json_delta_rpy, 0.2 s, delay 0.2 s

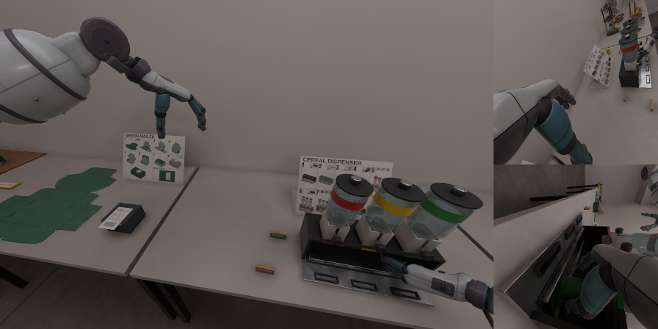R 687 -349 64, 81 18 -56, -21 98 0, 49, tips 20 22 153, 29 90 155, 5 92 155. L 581 424 484, 0 1 -100, -84 54 0, 110, tips 21 7 153, 30 -123 155, 6 -123 155. Base. Camera 195 35 685, 76 33 -56, 39 -92 0

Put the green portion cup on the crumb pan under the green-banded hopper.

{"right": {"position": {"x": 0.0, "y": -0.2, "z": -6.2}, "grip": 0.28}}
